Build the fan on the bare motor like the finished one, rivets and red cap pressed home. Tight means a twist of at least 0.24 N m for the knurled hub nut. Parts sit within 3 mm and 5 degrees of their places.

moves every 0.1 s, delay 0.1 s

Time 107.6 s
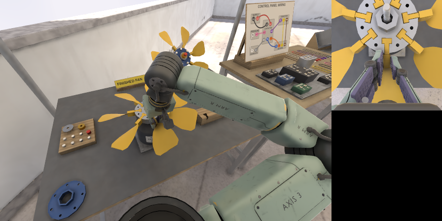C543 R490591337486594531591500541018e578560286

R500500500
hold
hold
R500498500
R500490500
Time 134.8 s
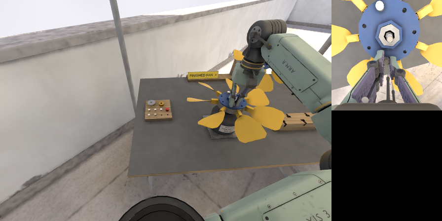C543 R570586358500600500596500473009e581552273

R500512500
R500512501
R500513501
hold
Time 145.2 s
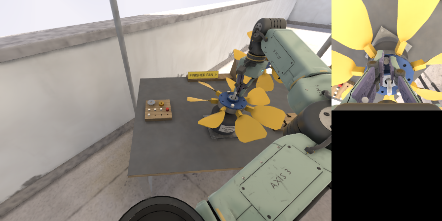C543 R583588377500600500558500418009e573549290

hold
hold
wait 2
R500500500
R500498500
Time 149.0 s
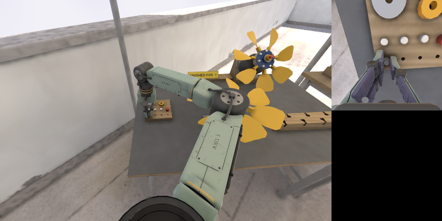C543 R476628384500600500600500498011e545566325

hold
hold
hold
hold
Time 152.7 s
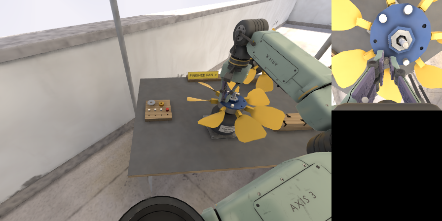C543 R562587366500600501577500436010e578549280

R500512501
R500511500
R500510500
R500509500
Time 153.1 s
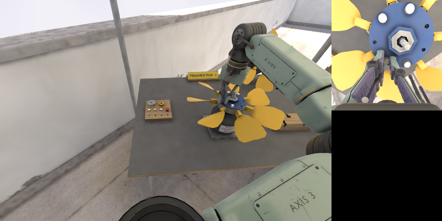C543 R562588366501600501577500436010e578550280

R500506501
R500502501
R500499500499500501500
R500498500
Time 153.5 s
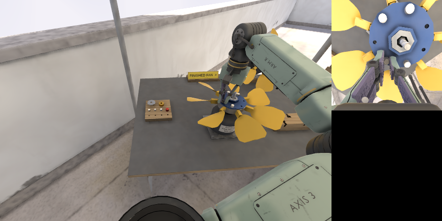C543 R562588366500600500577500436010e578550280

hold
hold
R500498500
hold
R500499500
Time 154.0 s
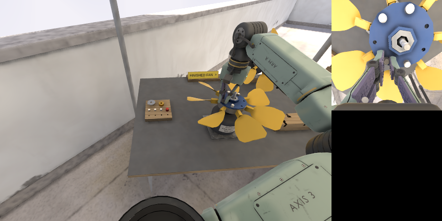C543 R562588366500600500577500436010e578550280

R500500500500500500510
hold
hold
R500500500
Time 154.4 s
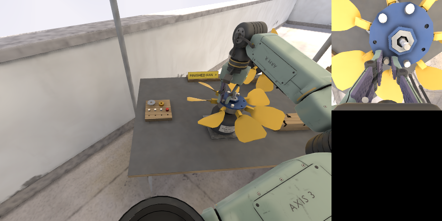C543 R562588366500600500577500436020e578550280

hold
hold
R498486501
R494474503500501500500
R477471509500503500503
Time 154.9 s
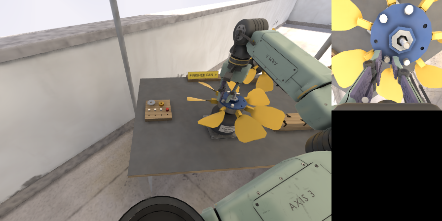C543 R562584366500600500577500436020e577549280

R459479517500506500503
R447491523500508499500e479486529
R444505523500509499500e479492530
R444514523500510500500e480498531
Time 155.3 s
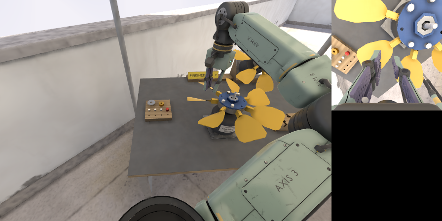C543 R544577373500600500570500429023e571542289

R446518523500511501500
R447521523500511501500
R448524522500511500500
R450528521501511500500
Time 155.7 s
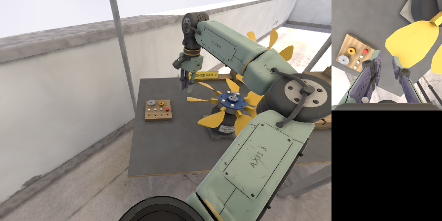C543 R521586383500600499558499419023e561543303

R451533520501512500500
R457538518501511500500
R460544517501510501500
R469550513501509501500
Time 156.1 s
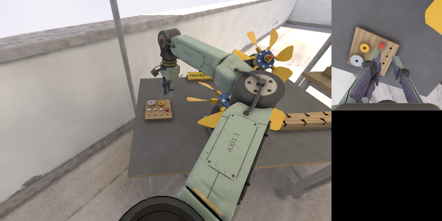C543 R501600392501600500544499410023e551548315

R478553509500508500500
R488545505500505500500
R495533502
R500517500501501501500
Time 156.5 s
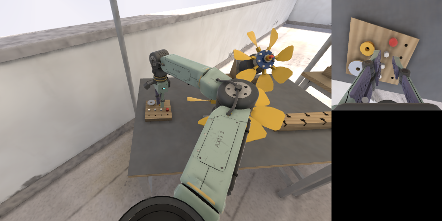C543 R493620395500600499535499406023e546557322

R501505500
hold
hold
R500509500
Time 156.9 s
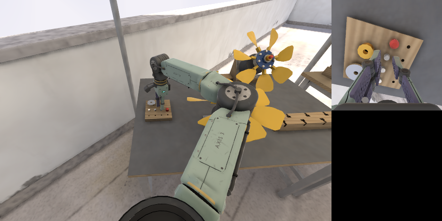C543 R493623395500600500534500406023e547559323

R500517500500500499477
R500515500
R500505500500500500500
hold
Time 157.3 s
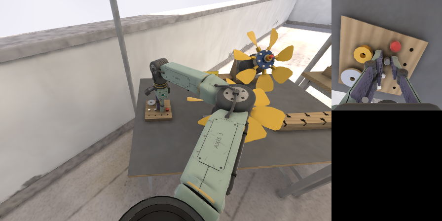C543 R493628395501600500534500406013e547561323

hold
hold
hold
hold
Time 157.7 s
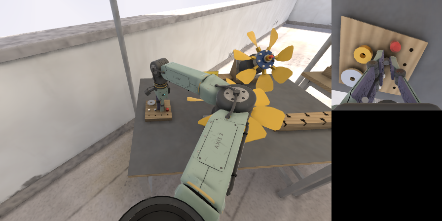C543 R493628395500600500534500406010e547561323

hold
hold
R500487500
R501473499
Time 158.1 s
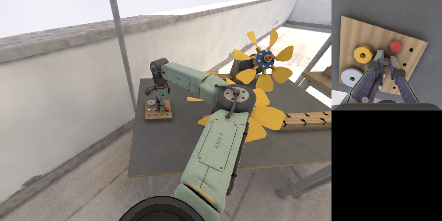C543 R493628395500600500534500406010e547561323

R508458498500502500500
R516449496500505500500
R528446493500507500500
R537450490500508500500
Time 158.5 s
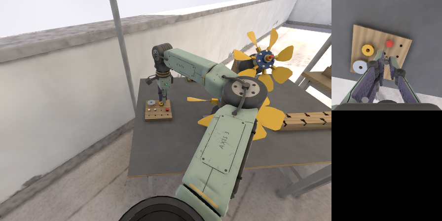C543 R497609394500600501530500405010e548554320

R545455488499509500500
R549461487499510500500
R552466487499511500500
R554469486500511500500
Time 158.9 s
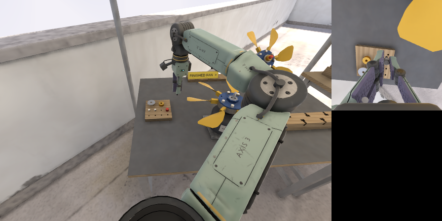C543 R517590389500600501516501401010e555544310

R555472485500511500500
R556475485499511499500e512487475
R557478486499510499500e510489477
R558483485500509499500
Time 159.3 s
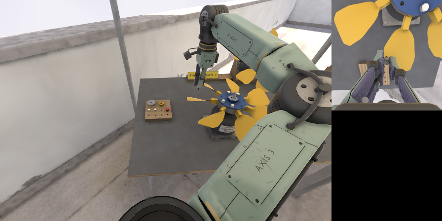C543 R541578382500600500500500400010e563539298

R555496486500508500500
R550508487500507500500
R531518492499505500500
R512520497
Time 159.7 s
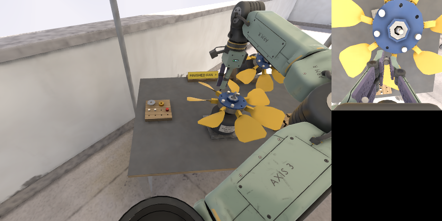C543 R563578377499600500489500401010e568539290

R501514500
R500505500
hold
hold
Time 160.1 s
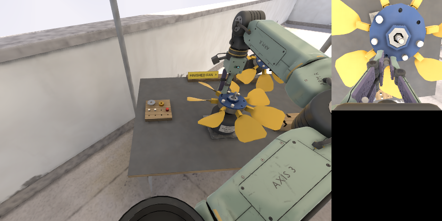C543 R564583376500600500488500401010e570541289

R499503500
R500506500
R500507500
R500507500
